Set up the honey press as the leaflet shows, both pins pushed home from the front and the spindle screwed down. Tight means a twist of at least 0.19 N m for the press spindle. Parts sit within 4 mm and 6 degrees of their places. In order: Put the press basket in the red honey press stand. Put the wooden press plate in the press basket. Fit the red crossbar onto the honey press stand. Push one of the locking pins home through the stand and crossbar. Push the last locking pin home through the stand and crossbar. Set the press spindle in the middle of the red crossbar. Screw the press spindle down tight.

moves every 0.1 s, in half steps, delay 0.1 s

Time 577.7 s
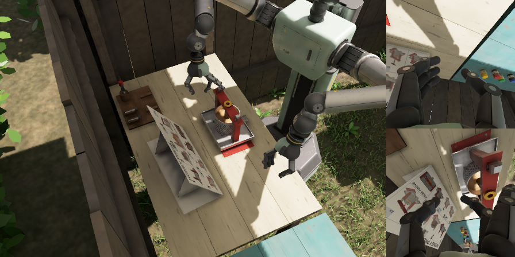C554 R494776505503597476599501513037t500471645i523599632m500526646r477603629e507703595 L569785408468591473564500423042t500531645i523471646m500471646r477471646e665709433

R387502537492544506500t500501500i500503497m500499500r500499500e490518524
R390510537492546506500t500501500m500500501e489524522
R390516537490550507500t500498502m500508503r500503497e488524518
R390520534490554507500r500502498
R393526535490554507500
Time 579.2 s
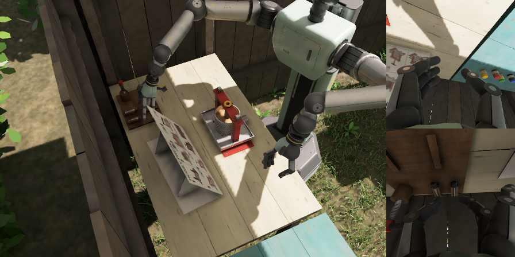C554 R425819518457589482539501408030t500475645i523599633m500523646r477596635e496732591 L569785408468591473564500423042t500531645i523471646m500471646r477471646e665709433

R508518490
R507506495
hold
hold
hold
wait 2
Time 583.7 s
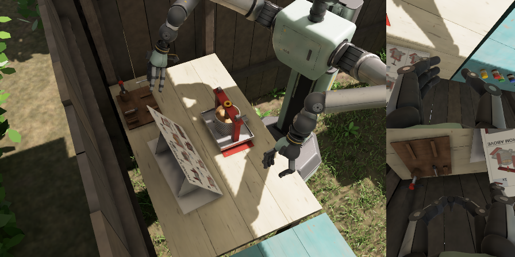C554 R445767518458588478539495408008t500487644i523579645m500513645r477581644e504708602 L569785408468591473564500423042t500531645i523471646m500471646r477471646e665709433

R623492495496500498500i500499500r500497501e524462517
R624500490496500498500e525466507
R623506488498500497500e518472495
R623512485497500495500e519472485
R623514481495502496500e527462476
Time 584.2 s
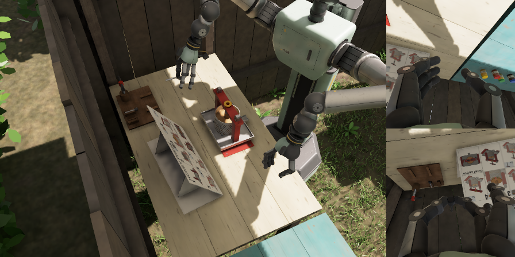C554 R479765516459588475539492408008t500487644i523578645m500513645r477578645e511697607 L569785408468591473564500423042t500531645i523471646m500471646r477471646e665709433

R622516479e527462465
R623518478496500498500e521470454
R621520475e519474446
R618524474495500496500e525476434
R619526472e530476424
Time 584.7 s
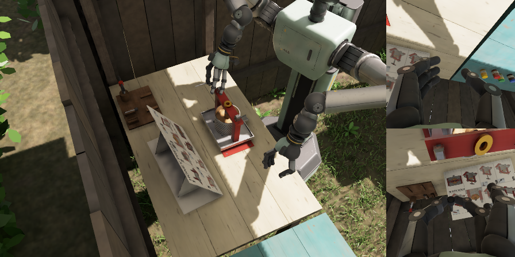C554 R512770510460587472538488408008t500487644i523578645m500513645r477578645e518688597 L569785408468591473564500423042t500531645i523471646m500471646r477471646e665709433

R616526471496500498500e539478415
R615528467496500498500e546480408
R614530465496500498500e552486403
R610534463498500497500e557494400
R602536461498500497500e561502402
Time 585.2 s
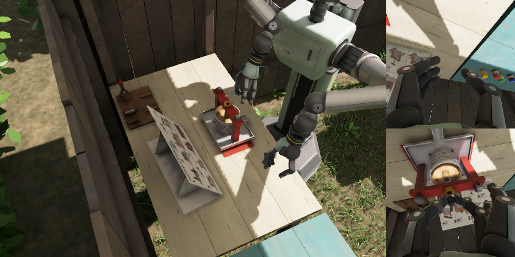C554 R544778501461587469537485409008t500487644i523578645m500513645r477578645e531681573 L569785407468591473564500423042t500531645i523471646m500471646r477471646e665709433

R584534464e554508417
R564534470e544514431
R543534470e534520443
R524532471497498499500
R505522475
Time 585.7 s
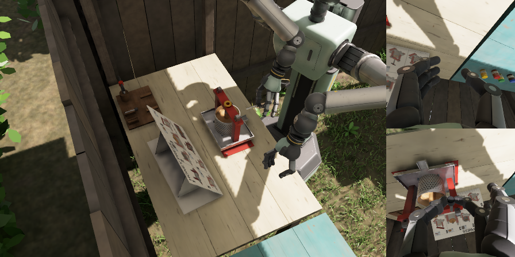C554 R565788490462587469537484409008t500487644i523578645m500513645r477578645e546683551 L569785407467591473564500423042t500531645i523471646m500471646r477471646e665709433

R488512482
R486504490
R493500497
hold
hold
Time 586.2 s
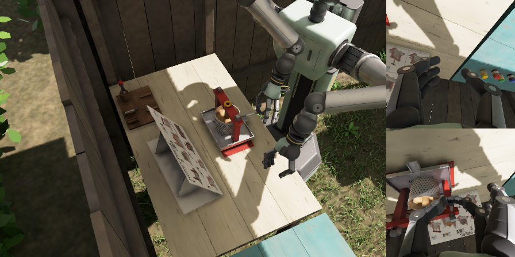C554 R564792485462587468538483409008t500487644i523578645m500513645r477578645e546687547 L569785407468591473564500423042t500531645i523471646m500471646r477471646e665709433

hold
hold
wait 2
R499498506t500530483m500456468
hold
hold
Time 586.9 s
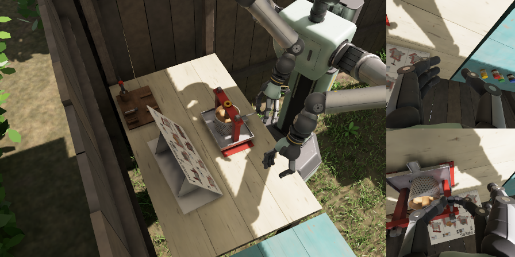C554 R564792485462587468538483409008t500487644i523578645m500513645r477578645e546687547 L569785407467591473564500423042t500531645i523471646m500471646r477471646e665709433

R499500503
hold
hold
R484494499500498500500
R469492494499496503500
R469496494
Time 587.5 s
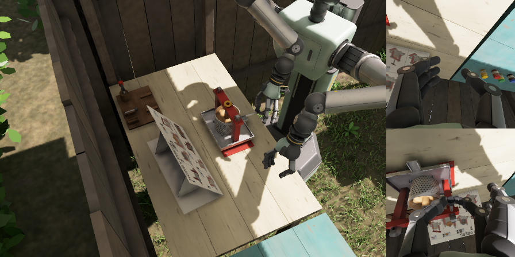C554 R563792485462587468538483409008t500487644i523578645m500513645r477578645e545687547 L569785407467591473564500423042t500531645i523471646m500471646r477471646e665709433

R479500495
R488502496
R492504498
R490502500
R490500500
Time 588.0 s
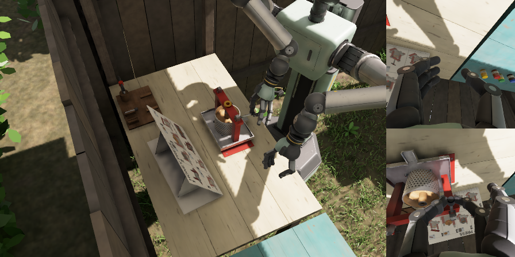C554 R557792483462586467539483410008t500487644i523578645m500513645r477578645e542688549 L569785407467591473564500423042t500531645i523471646m500471646r477471646e665709433

R486498497
R479498495e492502506
R470498492e486502507
R463496489e481506508
R463498489e478508508
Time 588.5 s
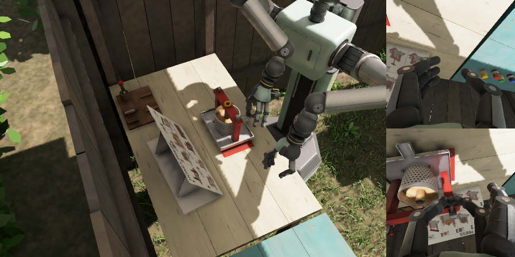C554 R552792481462586467540483410008t500487644i523578645m500513645r477578645e539688550 L569785407467591473564500423042t500531645i523471646m500471646r477471646e665709433

R467500491e483508507
R479498495
hold
hold
hold
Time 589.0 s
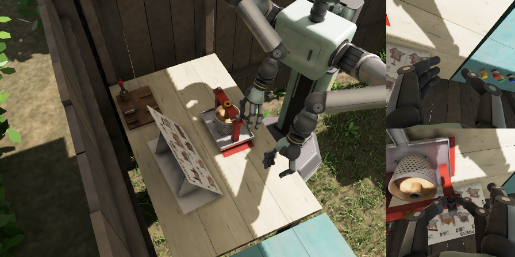C554 R546792479462586467540483410008t500487644i523578645m500513645r477578645e536689552 L569785408467591473564500423042t500531645i523471646m500471646r477471646e665709433

Rt500523488m500464478
R494500502t500508497m500486495
Rt500499500m500500501
Rm500500499
Rt500499500m500500499
Rt500499500
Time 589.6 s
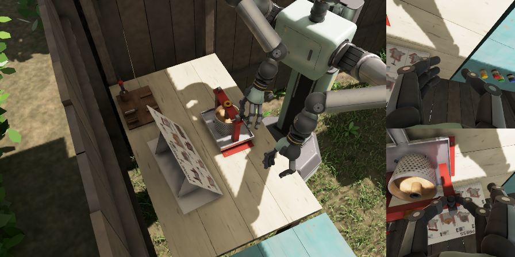C554 R546792479462586467540483410012t500485644i523578645m500515647r477578645e536689552 L569785408467591473564500423042t500531645i523471646m500471646r477471646e665709433

Rt500496500m500501499
R499498503t500491501i500508496m500505500r500508496
R508488509t500488501i500514493m500508500r500516491
R520476518t500488502i500514492m500506501r500517490
R528462530t500494501i500513491r500515490
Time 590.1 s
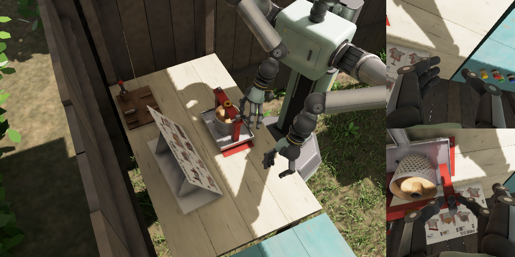C554 R547791479462586467539483410026t500477644i523588640m500522646r477588640e536689552 L569785407468591473564500423042t500531645i523471646m500471646r477471646e665709433

R526454541t500499500i500512491r500510492
R492454549r500506495
R454462553503500501500i500506496r500504497e467484569
R418474554t500501500e451494580
R398484553503500501500e443508583
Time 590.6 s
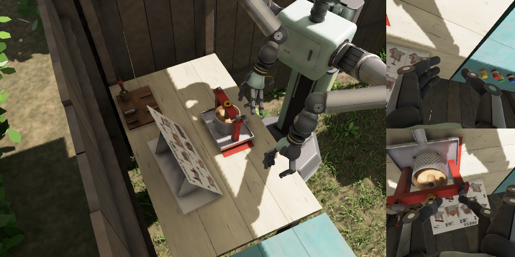C554 R544780491462586467540484410031t500474645i523603629m500523647r477602629e534683564 L569785407467591473564500423042t500531645i523471646m500471646r477471646e665709433

R389494550506500501500e444520580
R388498546i500502498e449526574
R389500540504502502500e453530566
R387504541504502502500e459532560
R387508541505500504500e464534557
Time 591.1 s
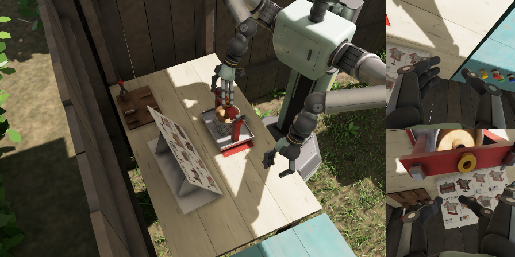C554 R512779503461587471539487409030t500475645i523601631m500523647r477602629e519688587 L569785408467591473564500423042t500531645i523471646m500471646r477471646e665709433

R388510538505500504500e468534549
R387514537e466542543
R387514537504500502500e461554539
R388518536505500504500e463558531
R388522536507502503500e467558523
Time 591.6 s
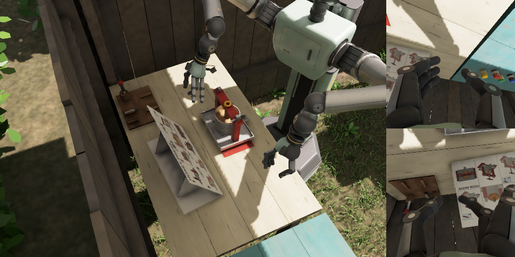C554 R481783513460588475540492409030t500475645i523601631m500523647r477602629e509699602 L569785408467591473564500423042t500531645i523471646m500471646r477471646e665709433

R390522534e472554519
R391526536504500502500e474554515
R395530534505500504500e477550506
R393538532e479552498
R397544530502500503500e478558493
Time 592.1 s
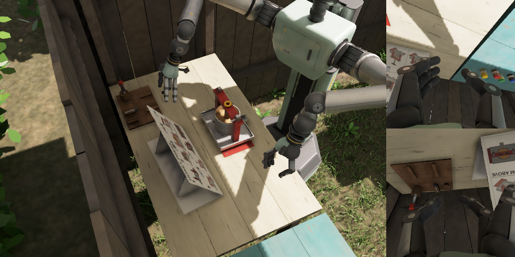C554 R450791523458589479539497408030t500475645i523601631m500523647r477602629e502714607 L569785408467591473564500423042t500531645i523471646m500471646r477471646e665709433

R399554530502500503500e479556488
R409564526502500503500
R419574520
R439582510
R460584506501500502500e488554469
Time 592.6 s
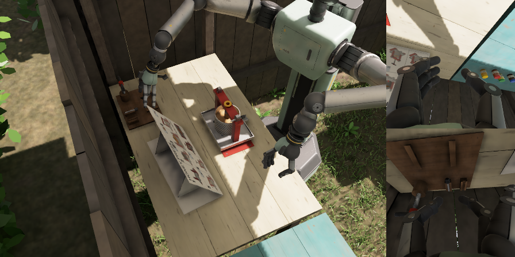C554 R424809530457588481539500408030t500475645i523601631m500523647r477602629e497727604 L569785408468591473564500423042t500531645i523471646m500471646r477471646e665709433

R483564500e492544478
R498540497
R502518499
R502506499
hold
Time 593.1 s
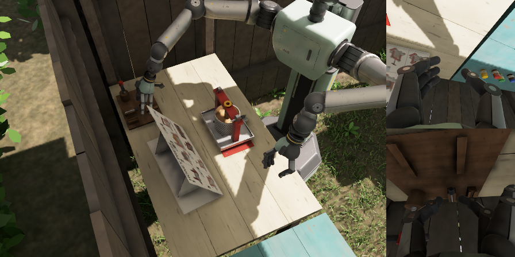C554 R420823530457588482539500408030t500475645i523601631m500523647r477602629e495737600 L569785408468591473564500423042t500531645i523471646m500471646r477471646e665709433

hold
R503498501
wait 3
R504498499
hold
R504496499
hold
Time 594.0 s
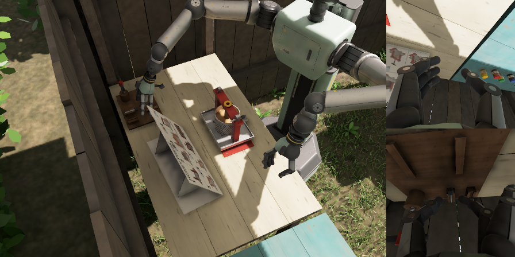C554 R420823530457588482539500408030t500475645i523601631m500523647r477602629e495737599 L569785408468591473564500423042t500531645i523471646m500471646r477471646e665709433

hold
hold
R494514499
R487530495500502500500
R484536491
R487530492t500501500i500502498m500498500
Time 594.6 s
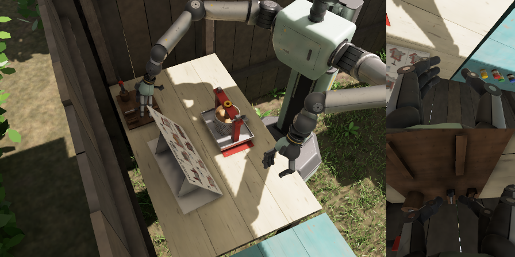C554 R418826529457588482538500408030t500475645i523601631m500523647r477602629e495739597 L569785408468591473564500423042t500531645i523471646m500471646r477471646e665709433

R492522496t500505500m500495500
R495514496
R497508499t500505500i500502498m500495500
R498504501t500505500m500495500
Rt500505500m500495500
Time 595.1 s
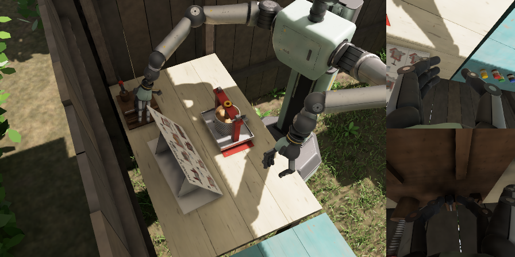C554 R415832527457588482538500408021t500479645i523600631m500519647r477602629e495743592 L569785408468591473564500423042t500531645i523471646m500471646r477471646e665709433

Rt500505500m500495500
R503498501t500505500m500495500
Rt500501500m500499500
Rt500512495i500501499m500481491r500499501
Rt500524487i500498502m500464478r500496504
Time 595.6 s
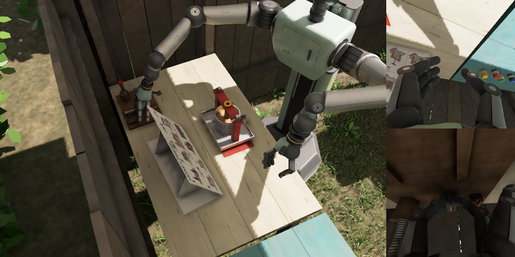C554 R415833527457588482538500408013t500484645i523600631m500514647r477602629e495743592 L569785408468591473564500423042t500531645i523471646m500471646r477471646e665709433

Rt500532480i500495504m500456466r500493506
Rt500531481i500494505m500457467r500493506
Ri500493505m500456468r500493505
Rt500530482i500494504r500493505
hold
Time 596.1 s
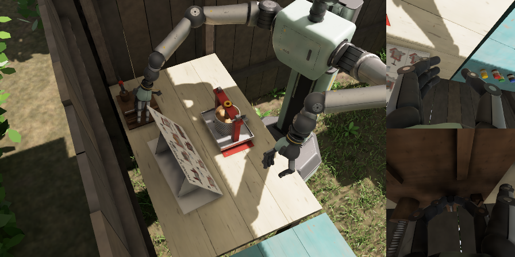C554 R415833527457588482538500408008t500486644i523593637m500512646r477594636e495743592 L569785408468591473564500423042t500531645i523471646m500471646r477471646e665709433

Ri500495503r500494504
R503494501i500494503r500495503
R503480501
R503458501i500495503r500497502
R506428501498500501500i500495503m500456467r500497502
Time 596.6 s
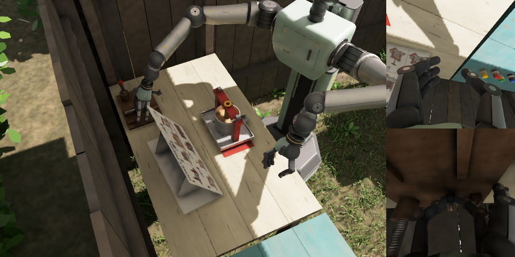C554 R415831527457588482539500408008t500486644i523584642m500512646r477586642e495742592 L569785408468591473564500423042t500531645i523471646m500471646r477471646e665709433

R509404499497500499500
R517388496i500498501r500500499e508448509
R528384491496498498500e510440508
R542384483495498496500r500499500
R557392480495498496500r500496502
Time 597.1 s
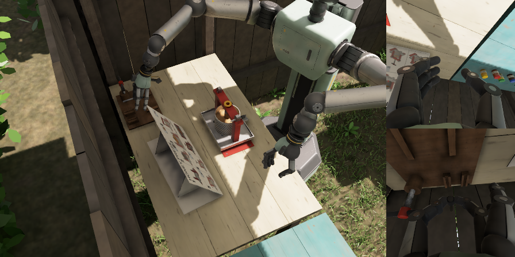C554 R419806526457588479539497408008t500486644i523580645m500512646r477584643e496730597 L569785408468591473564500423042t500531645i523471646m500471646r477471646e665709433

R572406474496498498500r500494503
R586418470496498498500
R598436469495498496500
R607448468495498496500e510474510
R612462469495498496500e515464507
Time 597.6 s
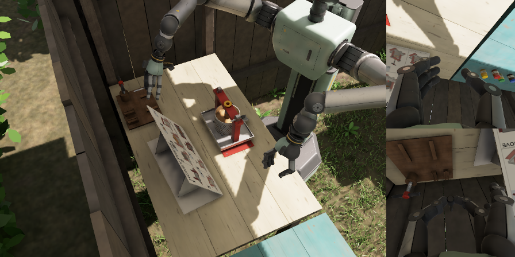C554 R439782518460588474541492409008t500486644i523580645m500512646r477578645e499719603 L569785408468591473564500423042t500531645i523471646m500471646r477471646e665709433

R618474470495498496500e514464503
R620482473495498496500e516462499
R618486474495498496500e517462493
R622490476495498496500e518464488
R623492478496498498500e522458480
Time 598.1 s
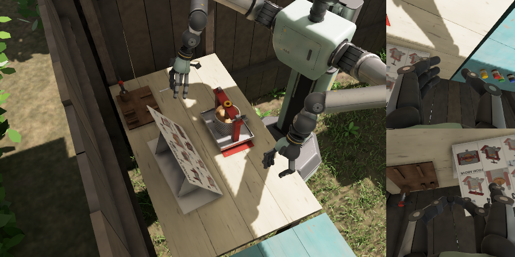C554 R471775510463587469542486410008t500486644i523580645m500512646r477578645e504709605 L569785408468591473564500423042t500531645i523471646m500471646r477471646e665709433

R623492481496498498500e521460471
R620490480e521464464
R613488481e532450458
R598486481e537450458
R575486482499500498500e527466465
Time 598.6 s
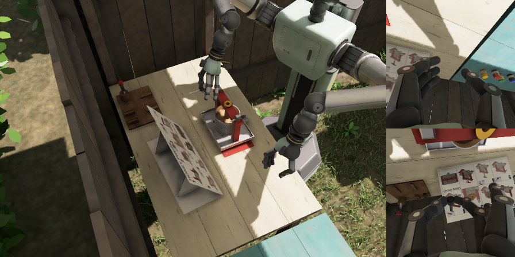C554 R504773504464587466543484411008t500486644i523580645m500512646r477578645e511697597 L569785408468591473564500423042t500531645i523471646m500471646r477471646e665709433

R546490490e515484475
R521494495
R506496501
hold
hold
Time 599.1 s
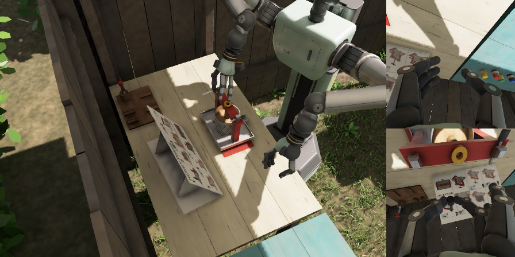C554 R515771501464587466543483411008t500486644i523580645m500512646r477578645e515691592 L569785407468591473564500423042t500531645i523471646m500471646r477471646e665709433

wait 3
R499500503
hold
R499498503
hold
hold
B496501499
B485503496
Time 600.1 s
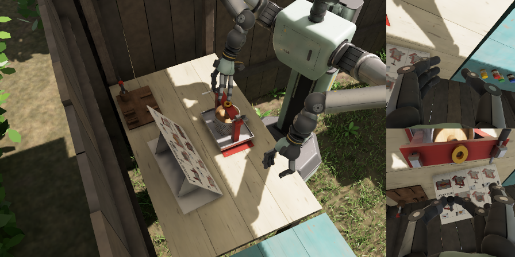C554 R515770501465587466543483411008t500486644i523580645m500512646r477578645e515691592 L569785408467591473564500423042t500531645i523471646m500471646r477471646e665709433

B471506492
B457509489
B449512487
B447512487
B450511487
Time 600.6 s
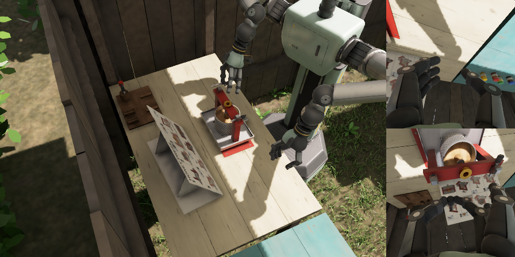C554 R529770514464587467540483410008t500486644i523580645m500512646r477578645e532691605 L580785419467591474561500421042t500531645i523471646m500471646r477471646e677709441

B459509489
B472506492
B488503497
hold
hold
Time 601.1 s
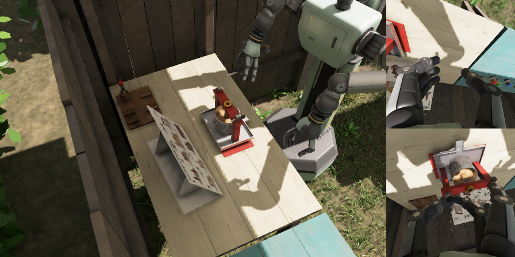C554 R545770527462587468537483409008t500486644i523580645m500512646r477578645e550692618 L592785431465590475559500419042t500531645i523471646m500471646r477471646e689709449

hold
hold
hold
hold
hold
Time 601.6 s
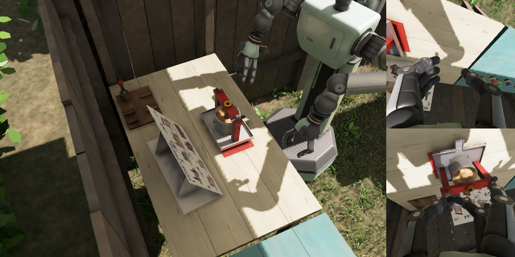C554 R544770527462587468537483409008t500486644i523580645m500512646r477578645e550691618 L591785430466591475559500419042t500531645i523471646m500471646r477471646e689709449

R497502499
hold
R502498503
R510506508
R520520511
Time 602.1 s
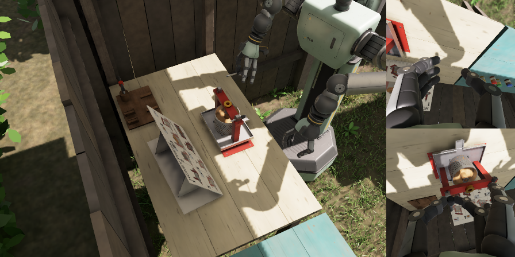C554 R543771526462587469537483409008t500486644i523580645m500512646r477578645e550691618 L591785430466591475559500419042t500531645i523471646m500471646r477471646e689709449

R529538514
R536552517
R531554517
R521548512
R509546506e489516481
